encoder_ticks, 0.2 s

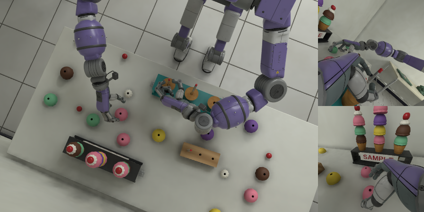R joints 90 60 -77 90 86 -27 34, 593 -210 817, 0 57 -82, 100 0 0, 66, tips 15 6 124, 24 87 126, 7 87 126, -10 40 66. L joints 82 27 -61 81 133 -69 -1, 420 -61 931, -84 -49 -24, -50 87 0, 13, tips 18 -26 107, 18 -65 108, 7 -44 69, -10 -41 61. Torso joints 374. Base. Camera 695 16 2256, -12 -5 -99, -37 93 0
3067,2729,1167,3070,3027,1738,2439,66,15,6,124,24,87,126,7,87,126,-10,40,66,2985,2355,1350,2970,3556,1268,2036,13,18,-26,107,18,-65,108,7,-44,69,-10,-41,61,374,0,0,2048

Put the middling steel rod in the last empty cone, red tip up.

3067,2729,1167,3070,3027,1738,2439,66,15,7,124,24,86,126,7,88,126,-10,40,66,2985,2355,1350,2970,3556,1268,2036,13,17,-27,107,18,-66,108,7,-43,74,-10,-40,65,374,0,0,2048
